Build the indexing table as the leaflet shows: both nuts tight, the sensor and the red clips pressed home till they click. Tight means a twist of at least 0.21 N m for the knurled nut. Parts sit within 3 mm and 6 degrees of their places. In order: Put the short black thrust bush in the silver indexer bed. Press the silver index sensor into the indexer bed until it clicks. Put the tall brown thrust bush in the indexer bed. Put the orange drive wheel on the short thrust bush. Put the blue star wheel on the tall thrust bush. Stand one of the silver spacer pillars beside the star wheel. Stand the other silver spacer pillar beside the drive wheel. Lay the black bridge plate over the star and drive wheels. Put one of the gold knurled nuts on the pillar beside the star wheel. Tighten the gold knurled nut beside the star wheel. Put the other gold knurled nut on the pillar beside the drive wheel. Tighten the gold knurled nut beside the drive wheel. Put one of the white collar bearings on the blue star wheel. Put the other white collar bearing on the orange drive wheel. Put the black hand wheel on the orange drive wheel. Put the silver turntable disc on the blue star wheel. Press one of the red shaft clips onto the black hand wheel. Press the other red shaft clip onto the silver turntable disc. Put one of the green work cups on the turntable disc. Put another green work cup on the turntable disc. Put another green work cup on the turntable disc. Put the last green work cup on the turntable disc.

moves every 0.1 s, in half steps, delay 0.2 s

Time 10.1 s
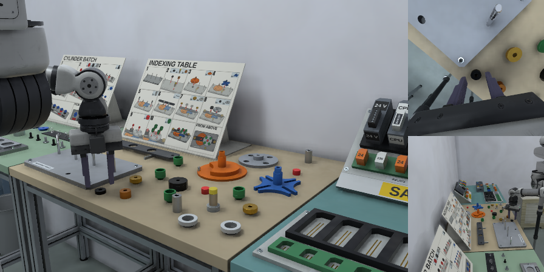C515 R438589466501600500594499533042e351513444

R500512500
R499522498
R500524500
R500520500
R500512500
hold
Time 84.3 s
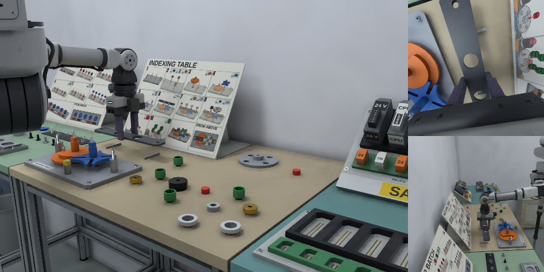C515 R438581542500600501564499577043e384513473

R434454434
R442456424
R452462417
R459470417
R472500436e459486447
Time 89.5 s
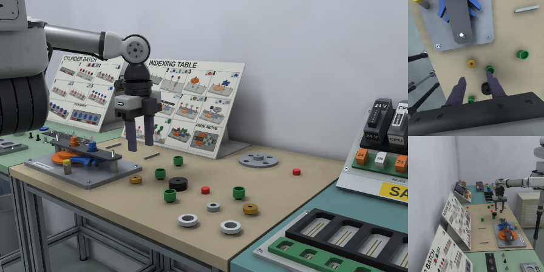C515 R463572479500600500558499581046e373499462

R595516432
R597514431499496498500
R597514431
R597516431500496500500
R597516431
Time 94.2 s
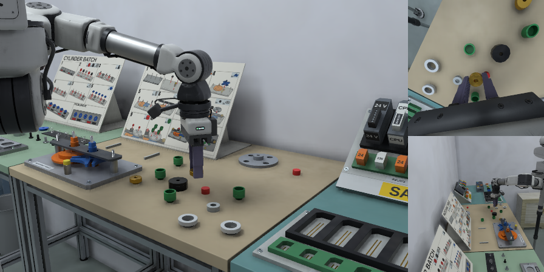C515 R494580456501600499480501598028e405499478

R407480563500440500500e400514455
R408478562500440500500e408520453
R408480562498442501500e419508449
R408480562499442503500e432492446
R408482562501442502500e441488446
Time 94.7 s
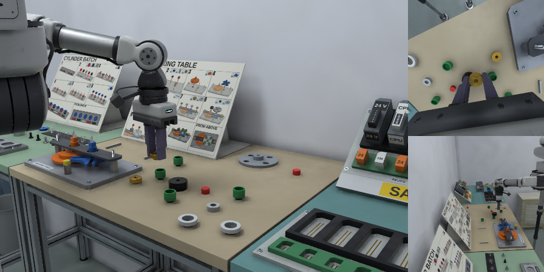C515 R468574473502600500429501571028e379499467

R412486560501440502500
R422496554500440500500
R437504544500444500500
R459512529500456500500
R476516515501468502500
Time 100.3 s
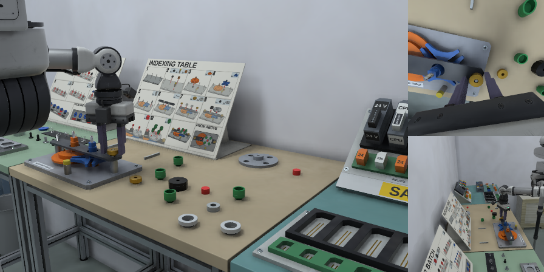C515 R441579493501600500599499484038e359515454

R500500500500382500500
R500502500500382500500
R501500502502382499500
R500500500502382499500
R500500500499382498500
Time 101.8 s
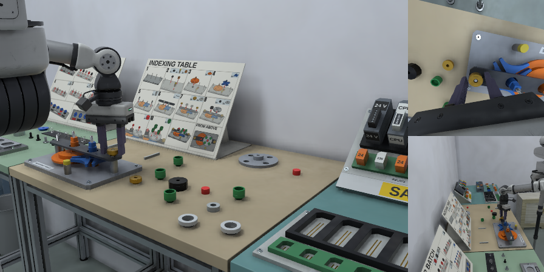C515 R440579493501600500401501517038e361501453

R500500500500382500500e500498500
R500500500500382500500e497514504
R500500500500382500500
R500500500500382500483
R500500500500382500500
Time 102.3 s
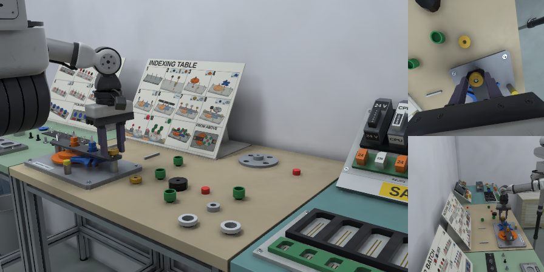C515 R440579493501600501436501423038e362499452

R500500500500390500500e508478498
R500500500500428500500
R500500500500470500500
hold
hold
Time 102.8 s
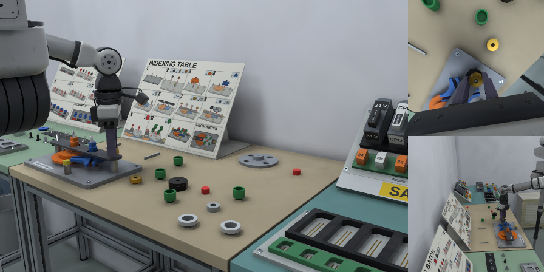C515 R440579493500600500514500401029e364494452

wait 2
R500498500500546500500
R500498500500592500500
R500498500500616500500
R500498500500618500500
R501498502500618500500
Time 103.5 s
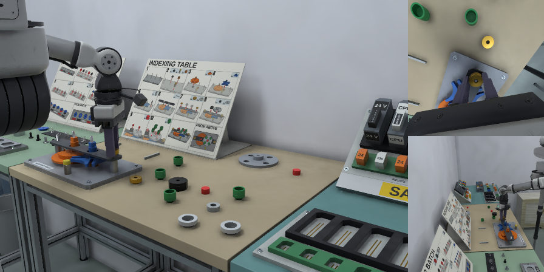C515 R440579493500600500484500401028e363496452

R501498502500618500500e489530501
R500498500500618500500
R500498500500618500500
R500498500500618500504
R500498500500618500500
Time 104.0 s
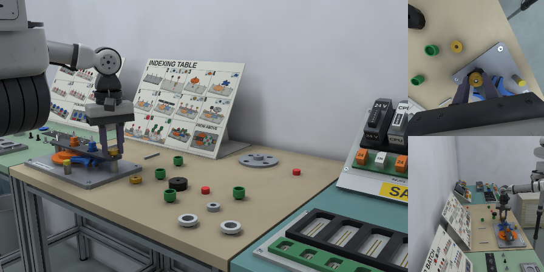C515 R440579493501600501407501463028e361503453

R500498500500618500500
R500498500500618500500
R500498500500618500500
R500498500500618500500
R500498500500618500500
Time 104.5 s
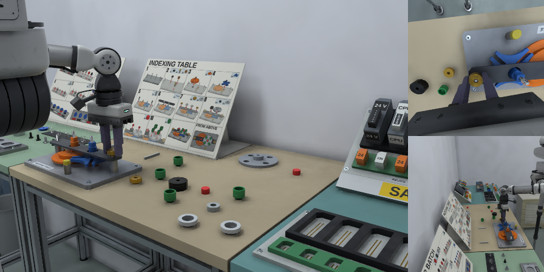C515 R441579493501600501421501562028e360508453

R500500500500618500504
R498500501500618500500
R498500501500618500500e499520503
R498500501500618500500
R498500501500618500500
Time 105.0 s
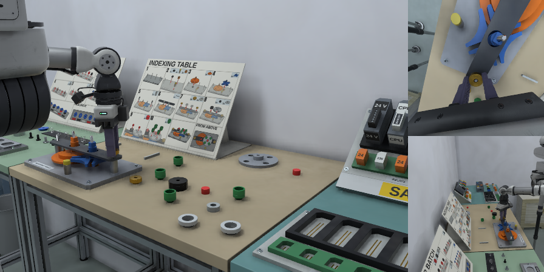C515 R441579493502600500503500600027e359512453

R498500501501618502500
R498500501501618502500
R499500503500620500500
R499500503501618502500
R499500503501618502500
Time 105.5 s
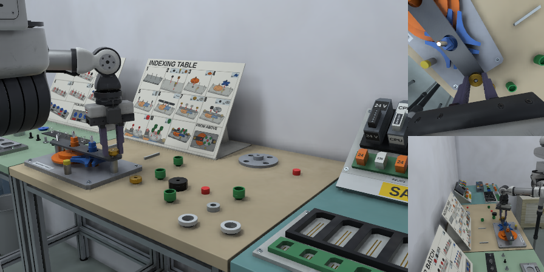C515 R441579493502600500592499538027e359516454

R499500503500618500511e502516504
R499500503501618502500
R499500503503610501500
R501500502502572499500
R502500499500530500500
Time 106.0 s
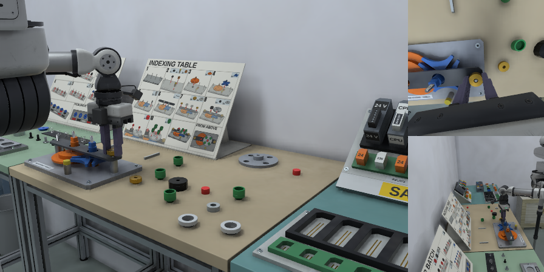C515 R440579493501600499580499440027e359519454

hold
R500500500
hold
hold
R500500500500454500500
R500500500500408500500
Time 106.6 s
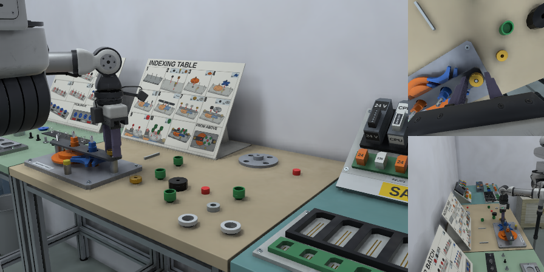C515 R440579493501600500557500418038e359519454

R500500500500384500500
R500500500500382500500
R500500500500382500500
R502500499499382498500
R502500499499382498500e499498498
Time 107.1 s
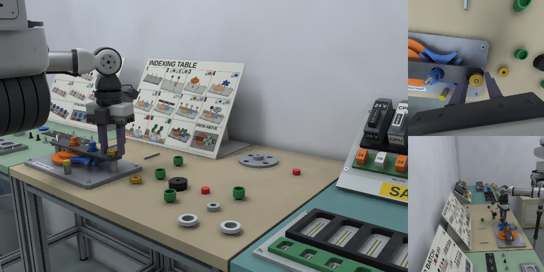C515 R440579493500600500597499475038e359517454

R500500500500382500500
R498500501500382500500
R500500500500382500500
R500500500500382500500
R500500500500384500500
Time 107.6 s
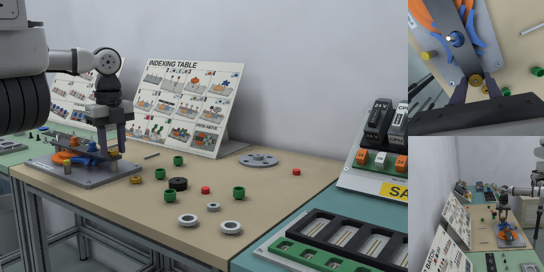C515 R441579493501600500570499571038e359515454

R500500500500384500500
R500500500500382500500e502490499
R500500500502382499500
R500500500502382499500
R500498500500382500500
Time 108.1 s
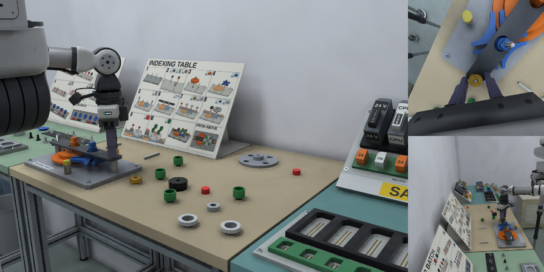C515 R441579493502600500475501597038e359511453

R500500500500382500500
R500500500500382500500
R500500500500382500500
R500500500500382500500
R500500500500382500500e504484500
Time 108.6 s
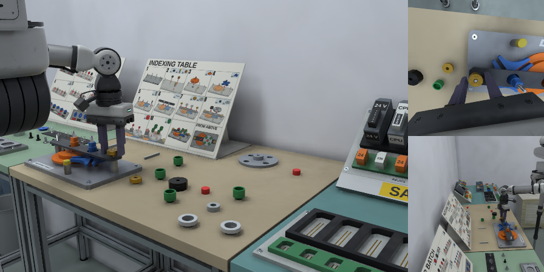C515 R440579493501600501404501527038e360506453

R500500500500382500500
R500500500500382500500
R500500500500382500500
R500500500502382499483
R500500500502382499500
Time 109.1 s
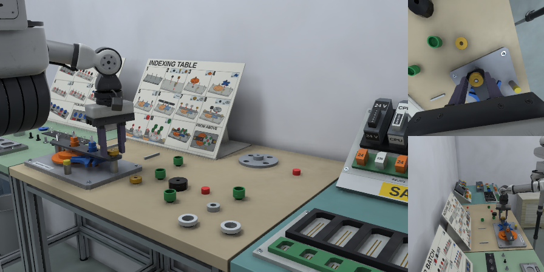C515 R440579493500600500428501431038e362501453

R499500498500390500500e506482499
R500500500500430500500
R500500500500472500500
hold
hold
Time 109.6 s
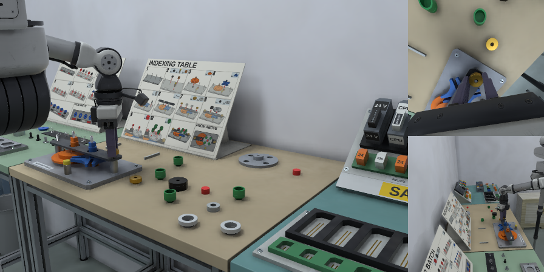C515 R440579493500600500511500401028e363496453

R500500500500500500504
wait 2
R500500500500546500500
R500500500500592500500
R500500500500616500500
R500500500500618500500
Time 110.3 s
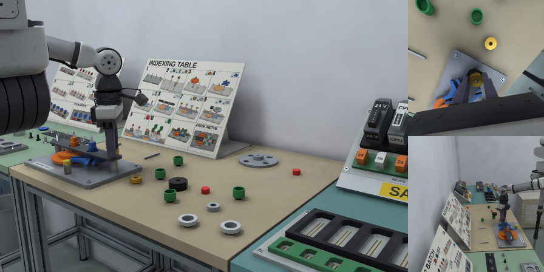C515 R440579493500600501493501400028e363496452

R500500500500618500500
R500500500500618500500e495528503
R500500500500618500500
R501500502500618500500
R501500502501618502500
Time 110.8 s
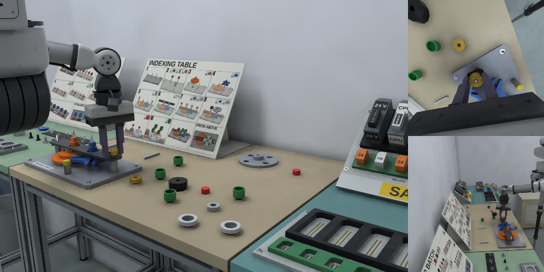C515 R441579493501600501411502455028e361502453

R500500500501618502500
R500500500500618500500
R500500500500618500500
R500500500500618500500e496522502
R500500500500618500500
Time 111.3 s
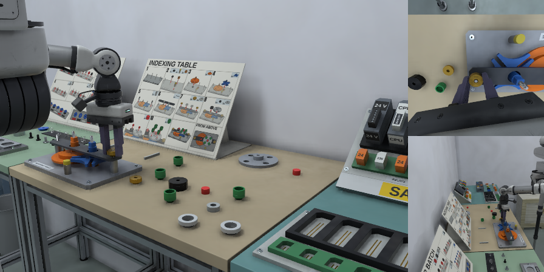C515 R441580493502600501416501554028e360507453

R500500500500618500500
R500500500500620500500
R500500500500618500500
R500500500500618500500
R500500500500618500500
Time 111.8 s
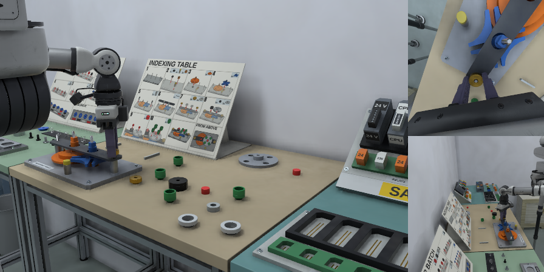C515 R441580493502600500494500600028e359512453

R500500500500618500500
R500500500500618500500
R500500500500618500500e499518503
R500500500500618500500
R500500500500618500500
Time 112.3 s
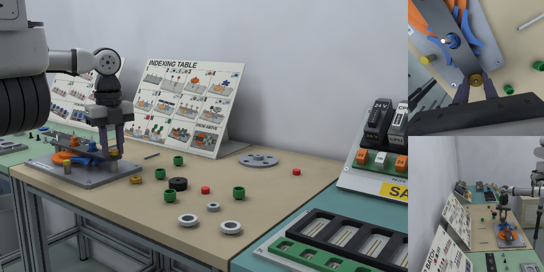C515 R441580493502600499583499556028e359515454

R500500500502618499500
R500498500502620499510
R500498500500620500500
R500498500501610502500
R500498500500572500500
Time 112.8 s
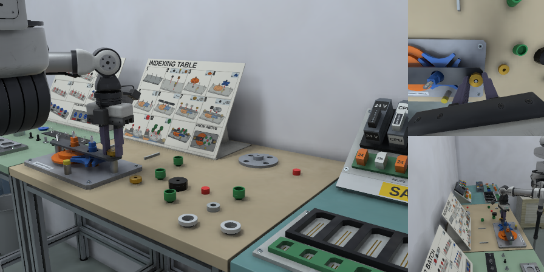C515 R441580493501600500585499447028e358518454

R500500500
R499502503500504500500
hold
R500500500
hold
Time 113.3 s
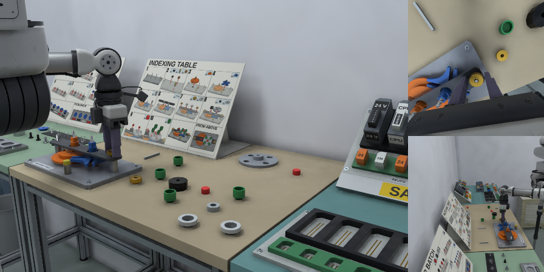C515 R440580493501600500556500417038e359519454

hold
R500500500500454500500
R500500500500408500500
R500500500500384500500e500498500
R500500500500382500500
R500500500500382500500
R500500500500382500500
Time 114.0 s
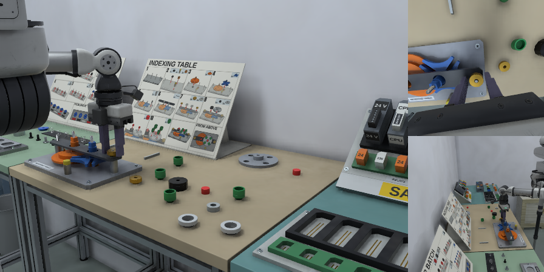C515 R440579493501600500584500446038e359518454

R502500499499382498500
R502500499499382498500
R500500500500382500500
R498500501500382500500
R500500500500382500500
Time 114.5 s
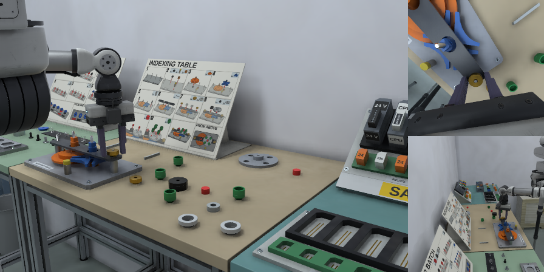C515 R441580493502600499584499554038e359516454

R500500500500382500500
R500500500500382500500e502490499
R500500500500382500500
R500500500502382499500
R500500500502382499500
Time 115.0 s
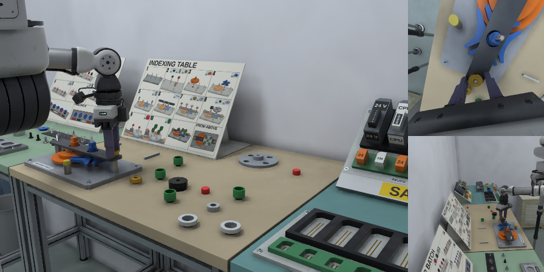C515 R441580493501600500496500600038e359512454

R500500500500382500500
R500500500500382500500
R500500500500382500500
R500500500500382500500e502488499
R500500500499382498500
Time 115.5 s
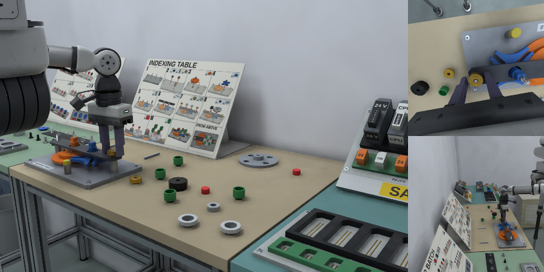C515 R441580493501600501412501547038e360508453

R500500500500382500500
R500500500500382500500
R500500500500382500500
R500500500500382500500
R500498500500382500483
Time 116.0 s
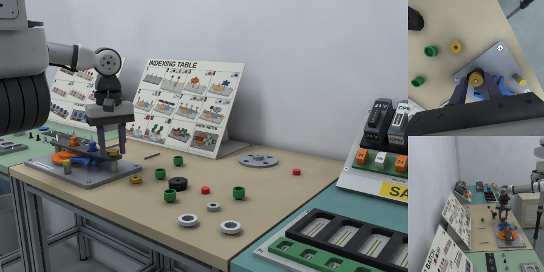C515 R440580493501600501410501456038e361503453

R500500500500382500500e506482499
R499500498500390500500
R500500500500428500500
hold
hold
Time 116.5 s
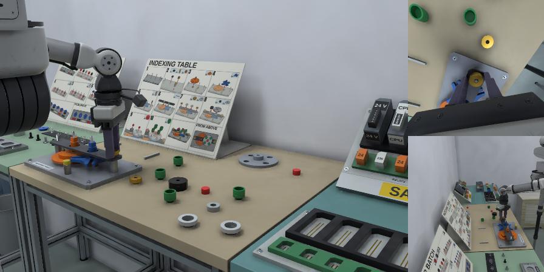C515 R440580493501600500501500400030e363497453

R500500500500500500500
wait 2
R500500500500546500500
R501500502500592500500
R501500502500616500500
R501500502500618500500
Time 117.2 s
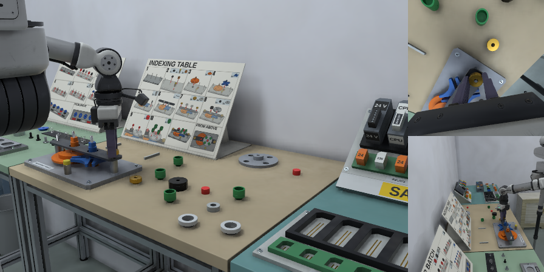C515 R440580493500600500504500400028e363497453

R500500500500618500500
R500500500500618500500
R500500500500618500500e492528502
R500500500500618500500
R500500500500618500500
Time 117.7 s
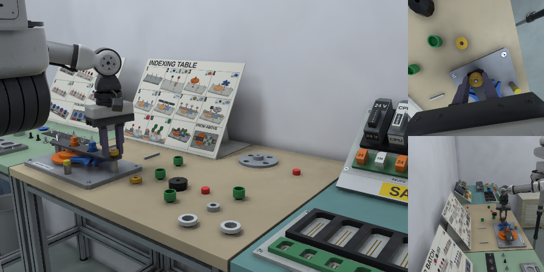C515 R440580493501600501416501445028e361502453

R500500500500618500500
R500500500500618500500
R500500500500618500500
R500500500500618500500
R500500500500618500500
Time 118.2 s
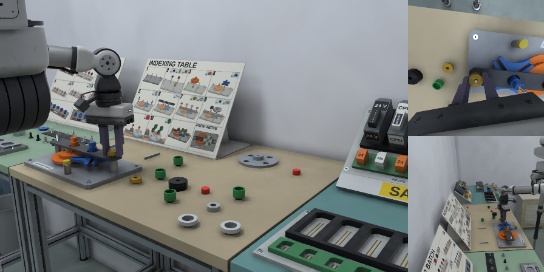C515 R441580493502600501411501545028e359508453

R500500500500618500500e496524502
R500500500500620500500
R500500500500618500500
R500500500500618500500
R500500500500618500500
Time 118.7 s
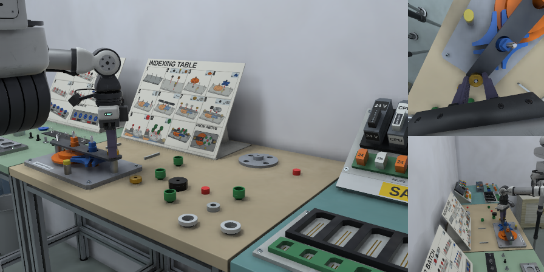C515 R441580493502600500494500600028e359513454

R500500500500618500500
R500500500500618500500
R500500500500618500500
R498500501500618500500
R499498503500618500500
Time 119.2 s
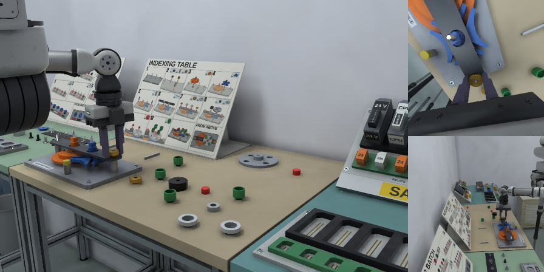C515 R441580493501600499583499556028e359516454

R501500502500618500500
R501500502502618499510
R501498502502618499500e497518499
R501498502500612500500
R501498502500572500500
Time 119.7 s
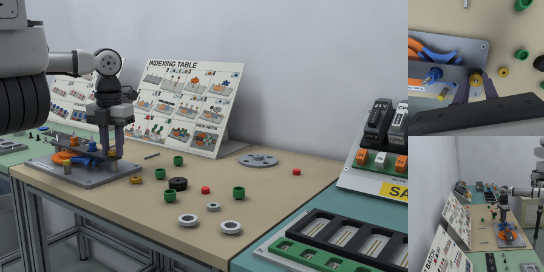C515 R440580493501600500590499457028e359518454

R501498502500530500500
hold
hold
hold
hold
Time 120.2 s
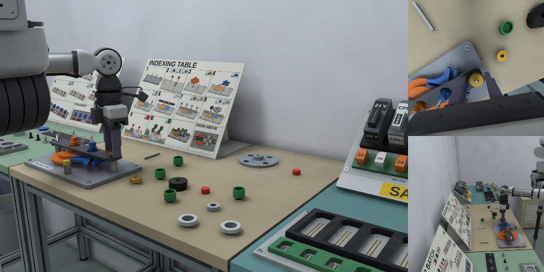C515 R441580493501600500556500417038e359520455

R499500498500454500500
R499502498500408500500
R500500500500384500500
R500500500500382500500
R500500500500382500500
R500500500500382500500
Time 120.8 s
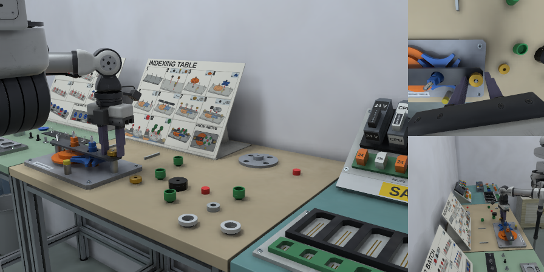C515 R441580493501600500593499464038e359519454

R500500500500382500500
R500500500502382499500e498492496
R500500500502382499500
R500500500500382500500
R500500500499382498500
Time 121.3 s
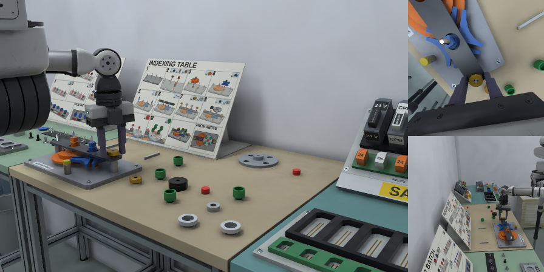C515 R441580493501600500578499563038e359516454

R501500502499382498500
R500500500500382500500
R500500500500382500500e502490499
R500500500500382500500
R500500500500380500500
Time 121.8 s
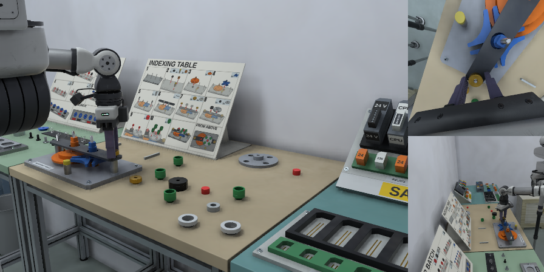C515 R441580493502600500485500599038e359512454

R500498500500382500500
R500500500500382500500
R500500500502382499500
R500500500500382500500e502488499
R500500500500382500500
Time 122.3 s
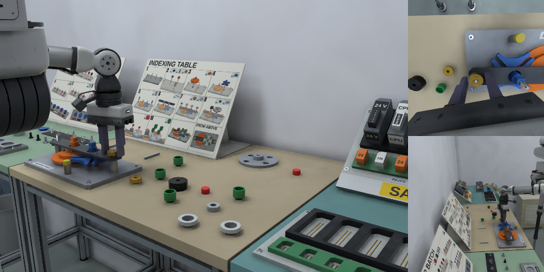C515 R441580493501600501407501537038e360508453

R500500500500382500500
R500500500500382500500
R500500500500382500500
R500500500500382500500
R500500500500382500483
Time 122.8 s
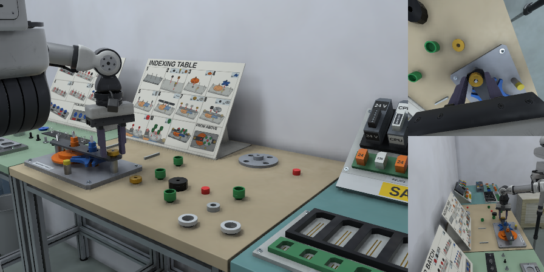C515 R440580493501600501421501438038e361504453

R500500500500382500500e504482498
R500500500500390500500
R500500500500428500500
R500500500500470500500
hold
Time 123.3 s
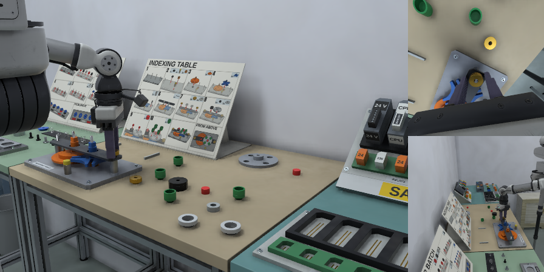C515 R440580493500600500509500400032e363498453

hold
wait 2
R500500500500548500500
R500500500500594500500
R500500500500616500500
R500500500500616500500
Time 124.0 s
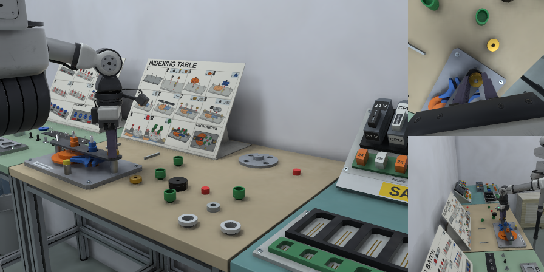C515 R441580493500600500504500400027e363498453

R500500500500618500500
R501500502500618500500e492528502
R501500502500618500500
R501500502500618500500
R501500502500620500500
